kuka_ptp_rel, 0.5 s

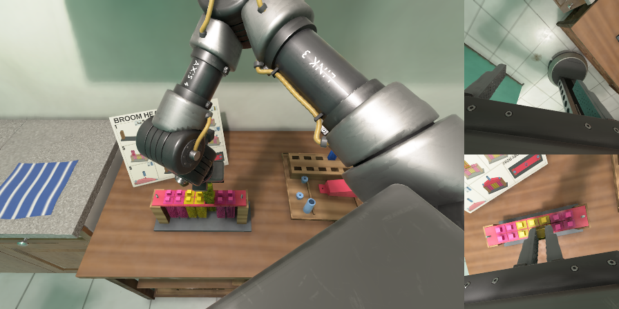R joints 109 0 -128 126 -70 -17 62, 455 -147 291, 37 -22 -90, -50 -86 0, 13. L joints -24 128 23 114 -70 28 134, 419 474 478, 0 0 -100, 0 -100 0, 110. Torso joints 917. Base. Head -30 50. Camera 116 -38 809, 56 -32 -77, -50 -87 0

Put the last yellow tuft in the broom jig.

R: PTP_REL {A1 -4.87, A2 -1.15, A3 -2.20, A4 -2.97, A5 0.16, A6 -3.84, A7 -0.33}
R: GRIP(0.0)
L: PTP_REL {A1 0.03, A2 -0.06, A3 -0.06, A4 -0.06, A5 -0.02, A6 0.00, A7 -0.12}
